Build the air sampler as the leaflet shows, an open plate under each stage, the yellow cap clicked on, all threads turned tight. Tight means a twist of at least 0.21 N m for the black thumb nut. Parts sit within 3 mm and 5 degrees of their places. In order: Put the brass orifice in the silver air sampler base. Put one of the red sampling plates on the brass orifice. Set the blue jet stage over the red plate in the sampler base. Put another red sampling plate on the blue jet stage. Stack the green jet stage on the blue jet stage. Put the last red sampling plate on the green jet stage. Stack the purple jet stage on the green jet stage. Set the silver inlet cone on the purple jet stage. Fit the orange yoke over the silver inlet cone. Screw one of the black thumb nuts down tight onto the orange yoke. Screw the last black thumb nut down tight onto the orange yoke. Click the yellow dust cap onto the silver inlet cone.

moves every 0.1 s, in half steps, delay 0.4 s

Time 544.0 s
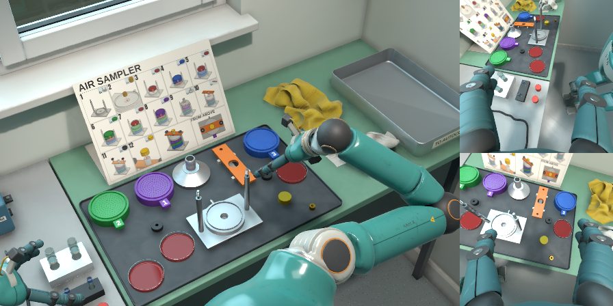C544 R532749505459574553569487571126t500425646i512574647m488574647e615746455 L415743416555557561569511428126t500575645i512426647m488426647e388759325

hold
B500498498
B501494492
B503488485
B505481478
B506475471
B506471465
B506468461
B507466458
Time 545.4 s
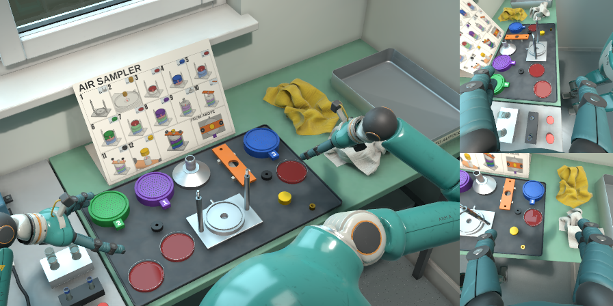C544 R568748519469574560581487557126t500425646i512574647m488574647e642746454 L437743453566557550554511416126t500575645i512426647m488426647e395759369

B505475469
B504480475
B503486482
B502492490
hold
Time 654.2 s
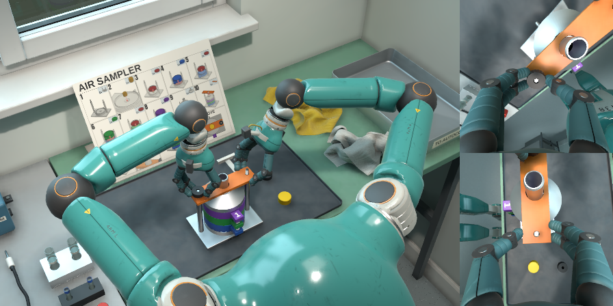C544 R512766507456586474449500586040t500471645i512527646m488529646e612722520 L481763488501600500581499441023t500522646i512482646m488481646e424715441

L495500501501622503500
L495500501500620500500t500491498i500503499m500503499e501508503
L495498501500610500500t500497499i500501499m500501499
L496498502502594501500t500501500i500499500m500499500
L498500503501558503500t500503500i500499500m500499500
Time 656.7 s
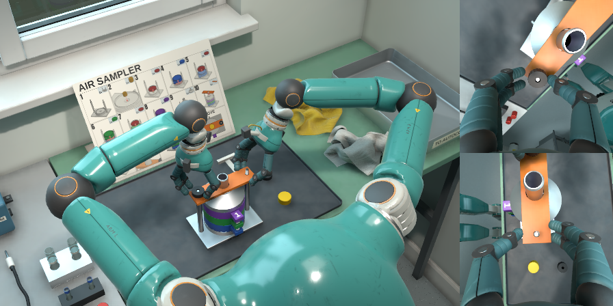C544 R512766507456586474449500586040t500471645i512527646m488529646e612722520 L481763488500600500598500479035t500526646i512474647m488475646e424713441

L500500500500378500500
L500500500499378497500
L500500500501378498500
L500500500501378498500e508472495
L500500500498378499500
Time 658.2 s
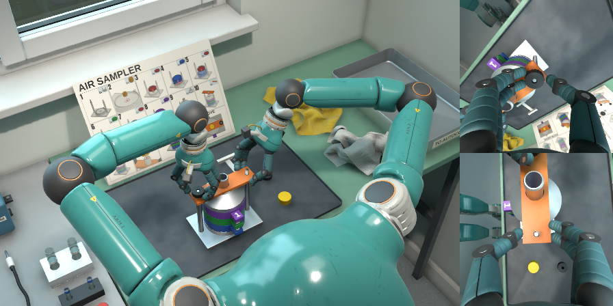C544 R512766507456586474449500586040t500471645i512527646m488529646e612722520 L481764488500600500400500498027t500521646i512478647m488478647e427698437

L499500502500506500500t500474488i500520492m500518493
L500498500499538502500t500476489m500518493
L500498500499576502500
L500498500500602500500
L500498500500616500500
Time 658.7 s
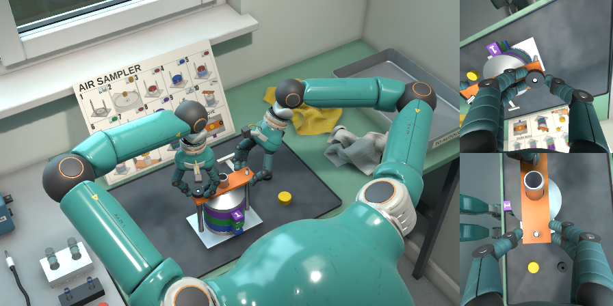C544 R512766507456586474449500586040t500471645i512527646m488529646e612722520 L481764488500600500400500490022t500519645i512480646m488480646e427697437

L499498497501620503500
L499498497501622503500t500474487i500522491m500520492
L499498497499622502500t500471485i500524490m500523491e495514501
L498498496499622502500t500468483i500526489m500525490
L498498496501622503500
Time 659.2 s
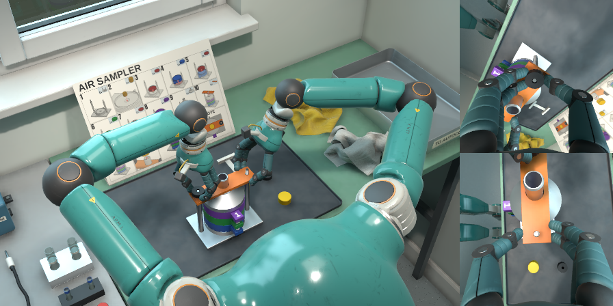C544 R512766507456586474449500586040t500471645i512527646m488529646e612722520 L481764489500600500423500564022t500519645i512480646m488480646e426703438

L495498497501622503500t500468482
L495498497499622502500i500525489
L495498497499622502500e494512499
L492498498502622501500
L492498498502622501500
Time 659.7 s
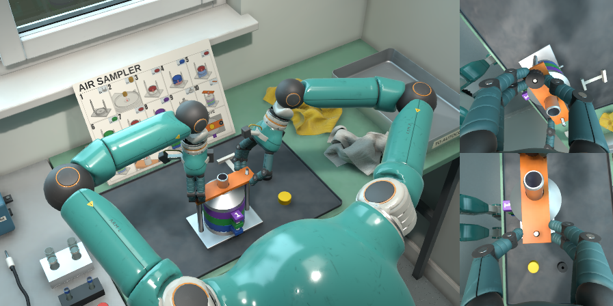C544 R512766507456586474449500586040t500471645i512527646m488529646e612722520 L481764489500600500535500594021t500519645i512481646m488481646e425708440

L491498499501622503500
L493498500501618503500
L493498500501600503500
L492498502499578502500
L493498503499560502500
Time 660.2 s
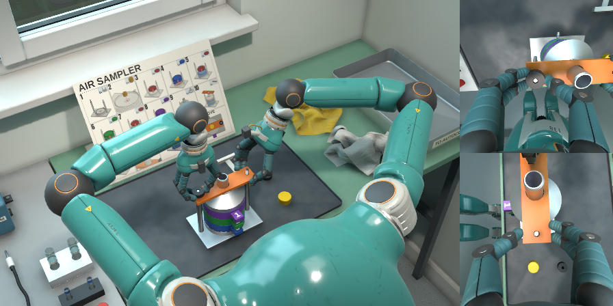C544 R512766507456586474449500586040t500471645i512527646m488529646e612722520 L482764488501600500598499521021t500519645i512481646m488482646e424713440

L493498503502550501500
L493498503502546501500e496496495
L493496503502546501500
L493496503502544501500
L493498503500544500500
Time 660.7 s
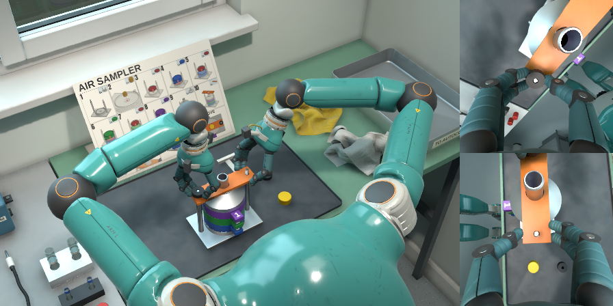C544 R512766507456586474449500586040t500471645i512527646m488529646e612722520 L481764488501600499585499447021t500519645i512482646m488482646e424716441

L496498502499546502500
L497496501501546503500
L499496502502546501500
Ri500496500 L499498502500546500500
L500496500500546500500t500470484i500523490m500521491
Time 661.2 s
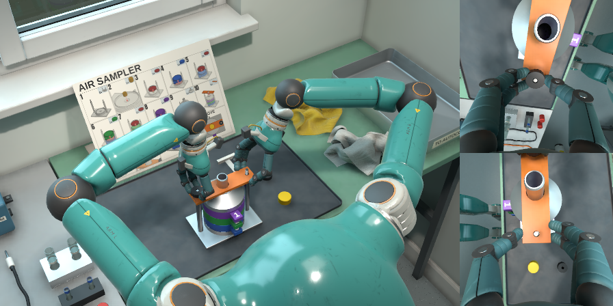C544 R511766507456586475449500586041t500470645i512527646m488529646e612722520 L481764488501600499551499414021t500519645i512481646m488482646e424717441

L500496500500546500500t500469483m500522490
L500498500500546500500t500468482i500525489m500523489
L500498500500546500500
L500496500500546500500
L502496501500546500500
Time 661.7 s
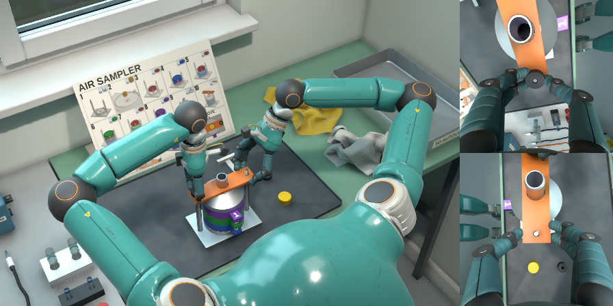C544 R511766507456586475449500586041t500470645i512527646m488529646e612722520 L481764488500600500516500401021t500519645i512481646m488481646e424718442

L503496499500546500500
L503496499500546500500
L503496499500536500500
L503496499500524500500
L503496499500518500500
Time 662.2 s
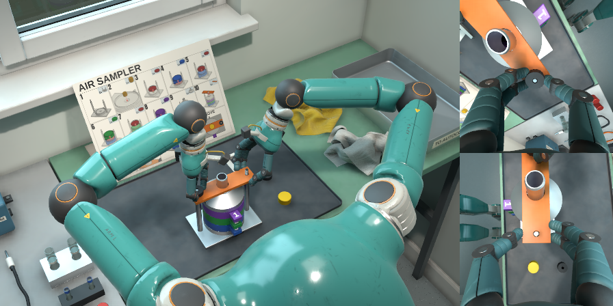C544 R511766507456586475449500586041t500470645i512527646m488529646e612722520 L480764488500600500474500403021t500519645i512481646m488481646e424720442

L503496499500516500500
L503496499500516500500
R500500500500500500500 L500500500500496500500
hold
hold
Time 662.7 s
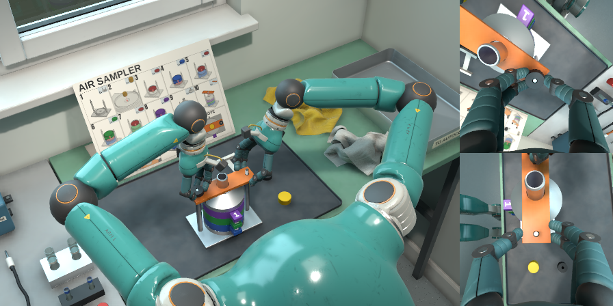C544 R512766507456586475449500586041t500470645i512527646m488528646e612722520 L480764488500600500451500413020t500518645i512481646m488481646e424721442

hold
hold
L500500500500508500500
L500500500500514500500
L501498498500512500500
hold
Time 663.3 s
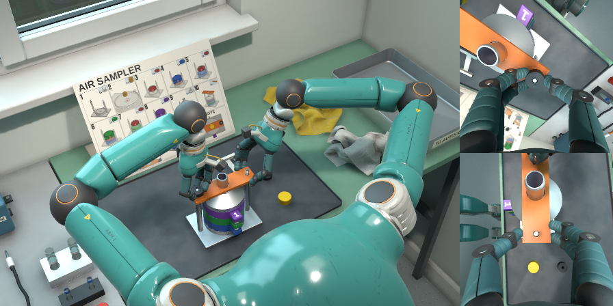C544 R512766507456586475450500586041t500470645i512527646m488528646e612722520 L480764488500600500452500412020t500518645i512481646m488481646e424721442

hold
Rt500508498i500497500m500494499 Lt500476489i500520492m500518493
Rt500503499i500499500m500498499 Lt500492497i500507498m500506498
Rt500499500i500501500m500501500 L502496501t500501500i500499500m500499500
R500496500t500498500i500502500m500502500 Lt500502500i500498500m500498500
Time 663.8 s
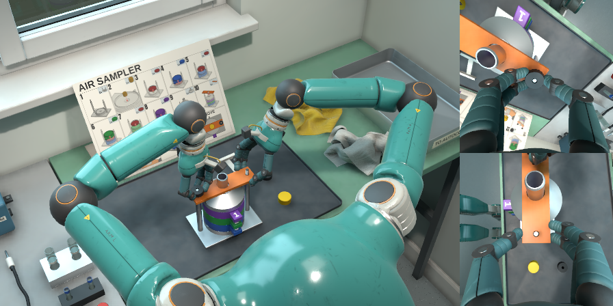C544 R512766507456586475450500586041t500470645i512527646m488528646e612722520 L480764488500600500447500415021t500519645i512480647m488481646e424721442

R500476500t500497500i500504500m500504500 Lt500503500i500497500m500497500
R499454502500494500500t500502499i500500501m500499500 L500498500500500500500t500499500i500501500m500500499
R501452510503474495500t500506499i500496500m500496500 L498498499499492497500t500504500i500496500m500495500
R506464517507452492500t500511498i500492499m500492499 L498500499500484493500t500513500i500488500m500487500
R508484526510440492500t500500501i500499500m500500501 L498502499498476487500t500521500i500481500m500480501
R511500532511436493500t500503500i500497500m500497500 L498502499500470484500t500517500m500484500
R513510536511436493500t500497501i500503501m500502501 L497500501501468482500
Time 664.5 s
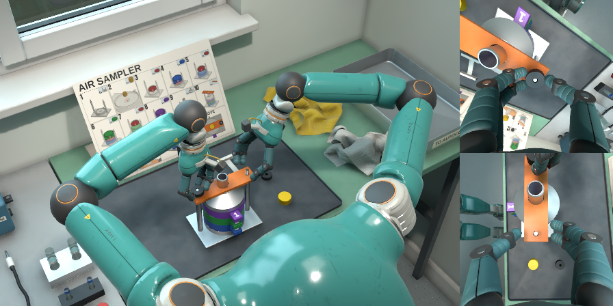C544 R512758508462588471439500579040t500471645i512528646m488529646e609720521 L480763488502600500450501414029t500523645i512477647m488477646e424721442

R516514540513436494500e456506511 L498502499500468481500
R518516544513436494500m500501500e460504509 L500500500499466483500m500499500
R519518546512436496500e464504506 L498502499499466483500
R517518545513436498500 L498500499500466481500
R518518544513436501500 L498500499500466481500
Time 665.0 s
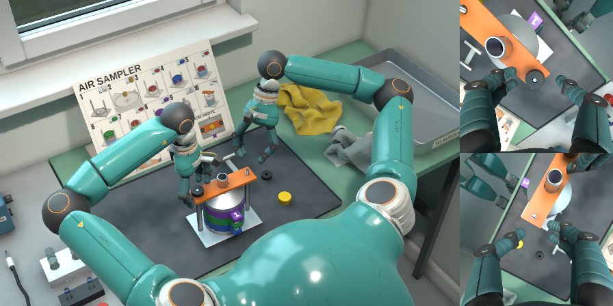C544 R516759517487593465405499532037t500472645i512527647m488527647e597722525 L480764488517599502476506403066t500542645i512459647m488459646e419724438

R519520542514436504500e490490501 L498502499499466483500
R519518542514438504500e497478498 L500502500500466484500
R519520539514438504500e502478497 L501502498501466482500
R516524533513436505500e504486498 L499502497501466482500
R513534524512436507500 L498506496500466481500
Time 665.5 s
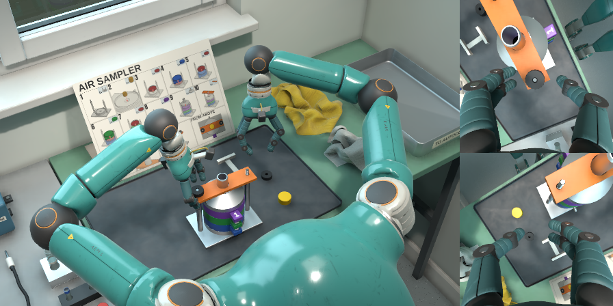C544 R521763528504596473402498480038t500472645i512527647m488527647e590723526 L480764488529595508506507400066t500542645i512459647m488459646e414728432

R509536520511436509500 L500502500500468481500
R506542513507436511500 L500502500499470483500
R506546506506436510500 L500504500499474486500
R503548502506436513500 L500510500501482491500
R501550498506438513500 L501514498500490496500
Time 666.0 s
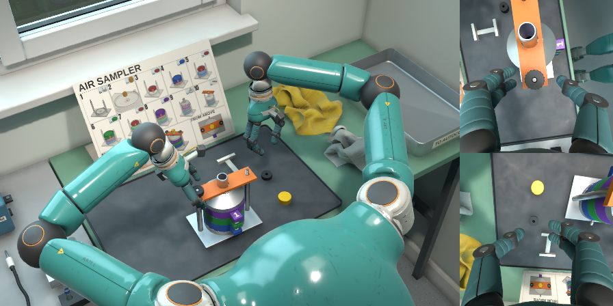C544 R525772537510599490434499425038t500472645i512527647m488527647e592721526 L481765488541589520540503408066t500542645i512459647m488459646e409732424

R501550498504442512500 L501514498
R501550498504450509500 L500510500
R500546500503470507500
R500538500 L500504500
R500526500
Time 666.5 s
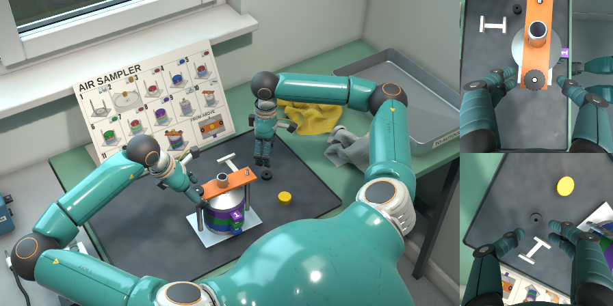C544 R526785538502600498484499401038t500472645i512527647m488527647e598728525 L481767488543587525551500414066t500542645i512459647m488459646e407734420

R500514500
R500506500
R500504500
hold
hold
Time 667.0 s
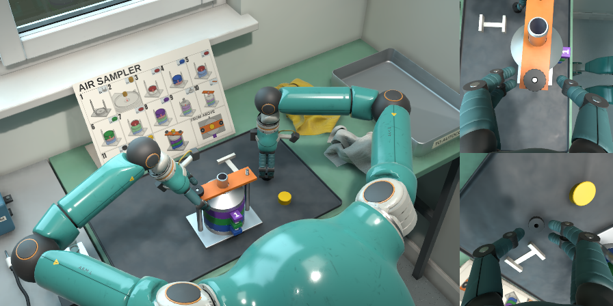C544 R526792538500600500493500400038t500472645i512527647m488527647e599732525 L481768488543587525550500414066t500542645i512459647m488459646e407735419

hold
R500512500
R500524500t500504500i500496500m500496500
R503530499i500495500m500495500
R502524501t500504500i500495500
R500516500t500504500i500495500m500495500
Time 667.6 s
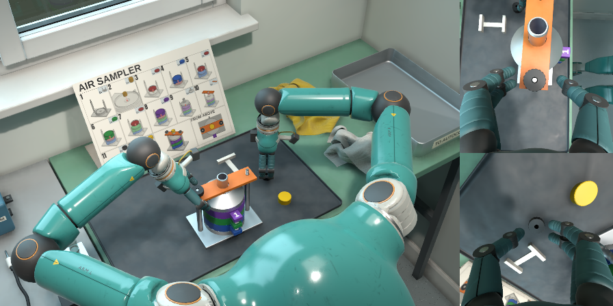C544 R526794538500600500493500400038t500472645i512527647m488527647e599733525 L481768488543587525550500414066t500542645i512459647m488459646e407735420

Rt500504500i500495500m500495500
Rt500504500i500495500m500495500
Rt500499500i500498500m500495500
Rt500502499i500498499m500499499
Rt500507498i500496498m500497498
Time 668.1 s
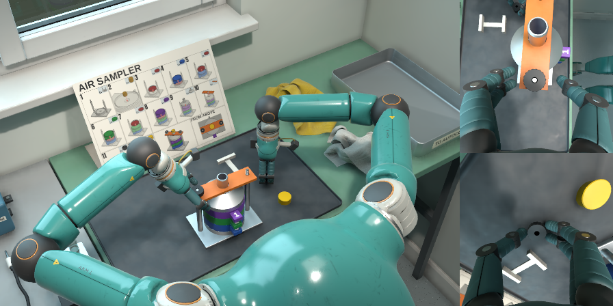C544 R526799538500600500493500400027t500477645i512521647m488521647e599735525 L481768488543587525550500414066t500542645i512459647m488459646e407735420

Rt500511497i500493498m500495498
Rm500494498
R500496500i500493498m500493498
R500476500t500509497i500492498
R500452500500498500500
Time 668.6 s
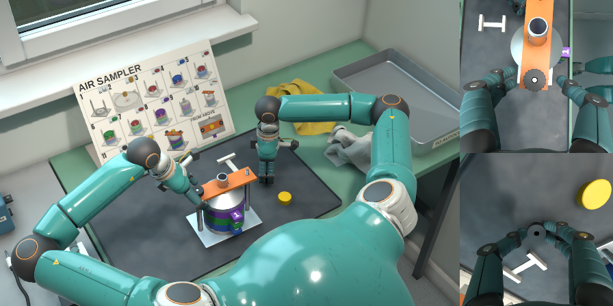C544 R526799538500600500493500400024t500479645i512520646m488520646e599735525 L481768488543587525550500414066t500542645i512459647m488459646e407735420

R500440500500484500500
R500436500500470500500
R500434500500464500500
R499434502500462500500
R499436502500462500500
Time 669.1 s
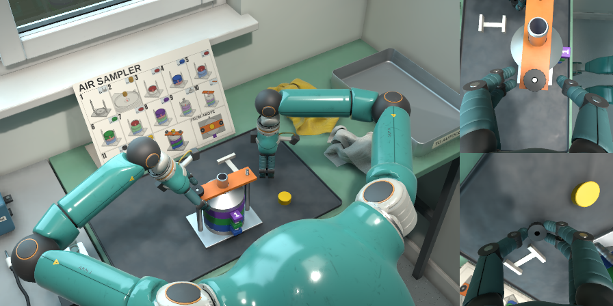C544 R526791538500600500497500400023t500479645i512519647m488520646e600732525 L481768488543587525550500414066t500542645i512459647m488459646e407735420

R498436499500462500500
R498440496501462498500
R497444493498462499500e491472499
R493448489498462499500
R491450483500462500500
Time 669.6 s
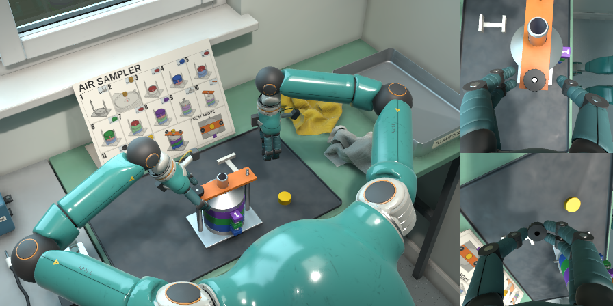C544 R526773538500600500531500405023t500479645i512519647m488520646e599725525 L481768488543587525550500414066t500542645i512459647m488459646e407735420

R485452470500462500500
R480456460500464500500
R475464452500462500500e478468498
R473474447500462500500e476466497
R473478444500462500500
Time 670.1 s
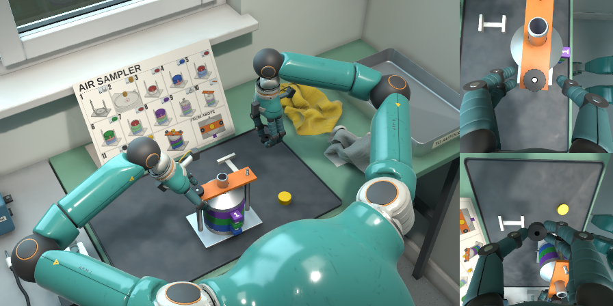C544 R523758532501600500565500424023t500479645i512519647m488520646e596719525 L481768488543587525550500414066t500542645i512459647m488459646e407735420

R471478443498462499500
R472476446498462499500
R473480447499464502500
R478486454499466502500
R484492465500470500500
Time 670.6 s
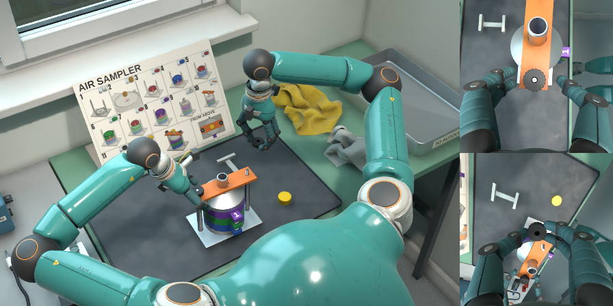C544 R517751519501600501586500449023t500479645i512519647m488520646e588713525 L481768488543587525550500414066t500542645i512459647m488459646e407735420

R488498474500482500500
R491506480498492499500
R493510489
R498510496
R500506500
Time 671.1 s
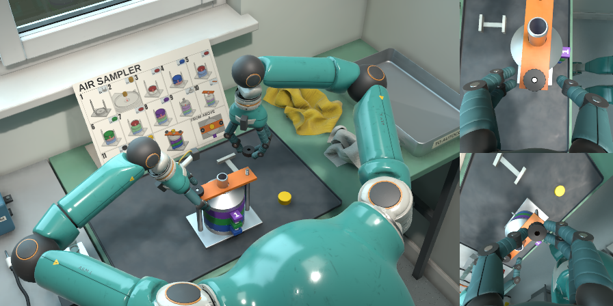C544 R511748508500600501597500475023t500479645i512519647m488520646e581712525 L481768488543587525550500414066t500542645i512459647m488459646e407735420

hold
hold
hold
hold
R500504500502500501500
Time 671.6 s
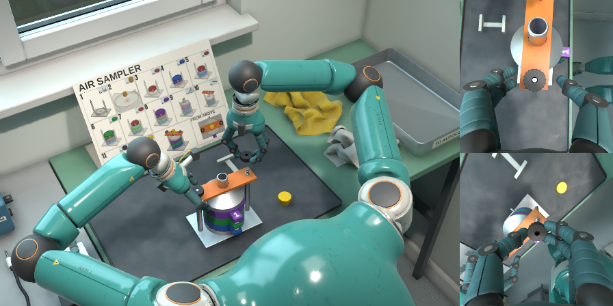C544 R511750507501600500597499475023t500479645i512519647m488520646e579713525 L481768488543587525550500414066t500542645i512459647m488459646e407735420

R501508498
R504510498
R504510498e507498500
R501512498
R500510500
R500512500
R500512500
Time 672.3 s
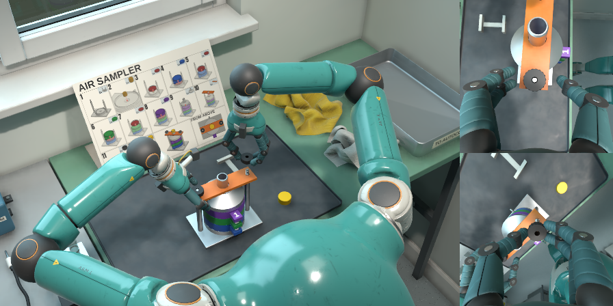C544 R511752506500600501597500475023t500479645i512519647m488520646e581714525 L481768488543587525550500414066t500542645i512459647m488459646e407735420

R500512500
R500512500
R500512500
R500512500
R500512500
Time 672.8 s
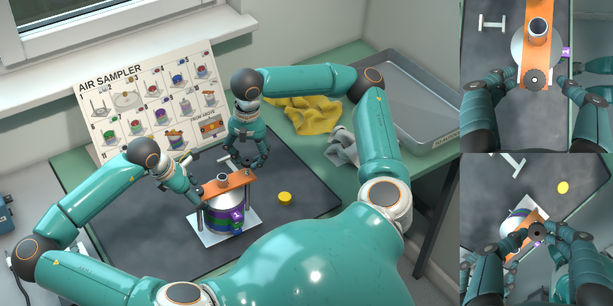C544 R511755506500600501597500475023t500479645i512519647m488520646e581715525 L481768488543587525550500414066t500542645i512459647m488459646e407735420

R501512498
R500510500
R500510500
R500512500
R500512500
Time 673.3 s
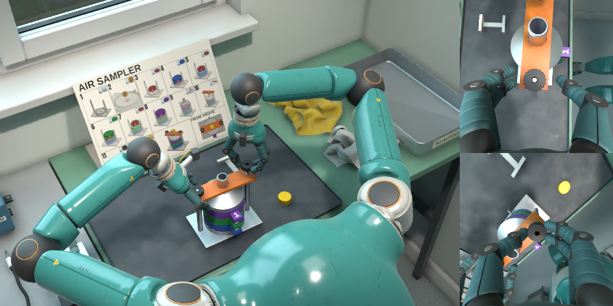C544 R511758506500600501597500475023t500479645i512519647m488520646e581717526 L481768488543587525550500414066t500542645i512459647m488459646e407735420

R500510500
R500510500
R500500500
hold
hold
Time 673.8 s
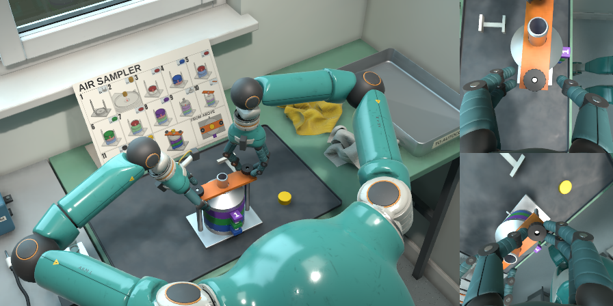C544 R511761506500600501597500475023t500479645i512519647m488519646e581718526 L481768488543587525550500414066t500542645i512459647m488459646e407735420

hold
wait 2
R500500500500544500500
R500500500500588500500
R500500500500610500500
R500500500500614500500e507482497
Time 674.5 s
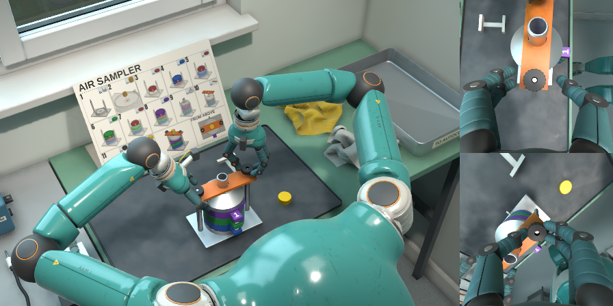C544 R511761506500600501597500475023t500479645i512519647m488519646e581718526 L481768488543587525550500414066t500542645i512459647m488459646e407735420

R498500499500614500500
R499500497500614500500
R499500497500614500500
R498500499500614500500m500495499e507484497
R498500499500614500500
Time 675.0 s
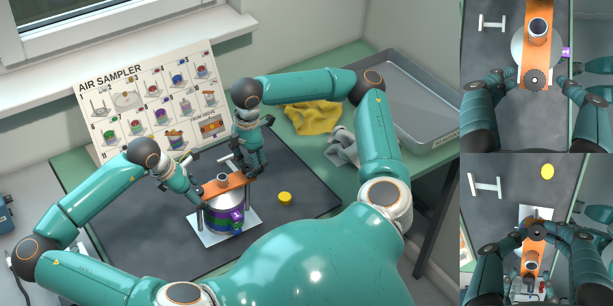C544 R511761507501600500547500412023t500479645i512519647m488519646e582715525 L481768488543587525550500414066t500542645i512459647m488459646e407735420

R498500499500614500500
R498500499500614500500e503480495
R498500499500614500500
R498500499502616501500
R498500499500614500500
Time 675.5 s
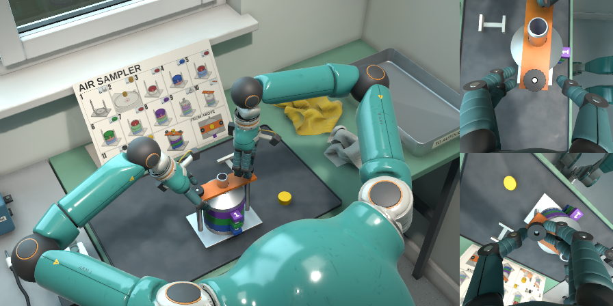C544 R511761507501600499438500421023t500478645i512519647m488519646e583712525 L481768488543587525550500414066t500542645i512459647m488459646e407735420

R498500499500614500500e502484497
R497500501500614500500
R497500501500614500500
R497500501500616500500e501482494
R497500501503616499500
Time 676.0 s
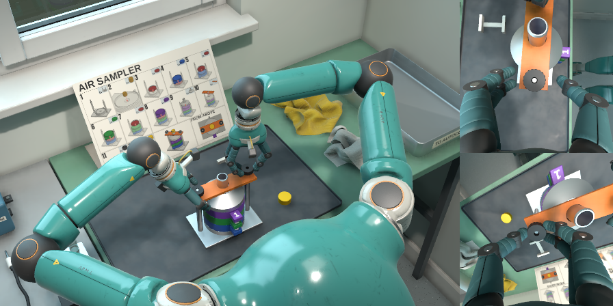C544 R512761506500600499400500504023t500478645i512518647m488519646e584707523 L481768488543587525550500414066t500542645i512459647m488459646e407735420

R497500501503614499500
R497500501500614500500e500482493
R499500502500614500500
R499500502502614501500
R499498502502612501500t500508497i500495498m500496499
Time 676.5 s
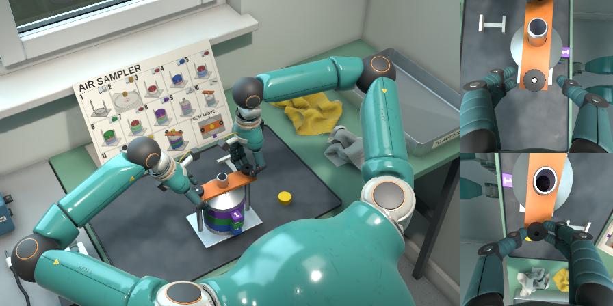C544 R511761506500600500463500593023t500478645i512518647m488519646e585703522 L481768488543587525550500414066t500542645i512459647m488459646e407734419

R499500502500608500500t500503499i500498499m500499499e500482493
R499500502500594500500t500499500i500501500m500501500
R500500500501558498500t500498500i500502500m500502500
R500500500t500497500i500503500m500503500
R500500500500504500500t500496500i500504500m500504500
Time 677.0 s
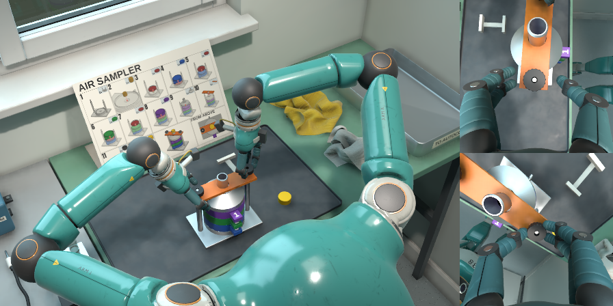C544 R511761506499600500552500585024t500478645i512519647m488519646e585699520 L481768488543587525550500414066t500542645i512459647m488459646e407735420

hold
Rt500499500i500504500m500503500
R500500500500492500500
R500500500500454500500 L498500503
R500500500500414500500 L499500506t500496500i500504500m500504500
